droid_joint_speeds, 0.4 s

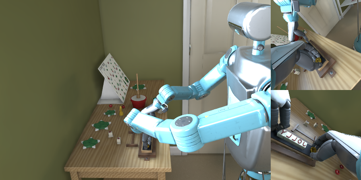R joints 36 32 -42 112 13 -88 56, 509 -192 49, 0 1 -100, 98 -18 0, 18, tips 14 30 124, 24 63 126, 6 63 125. L joints 80 10 -90 61 109 -57 -62, 510 -30 50, 0 0 -100, 19 98 0, 18, tips 16 -30 125, 24 -62 126, 6 -63 125. Torso joints 299. Base. Camera 434 915 729, 11 -92 -38, -99 -9 -7

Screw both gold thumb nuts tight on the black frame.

[0.06, -0.35, -0.02, -0.18, -0.46, -0.60, 0.65, 0.97, 0.000, 0.000, 0.000, 0.000, 0.000, 0.000, 0.000, 0.000, 0.000, 0.00, -0.52, 0.14, -1.01, 0.19, -0.81, -1.24, 0.97, -0.004, -0.002, -0.002, 0.000, 0.000, 0.000, 0.000, 0.000, 0.000, 0.000, 0.000, 0.000, 0.000]
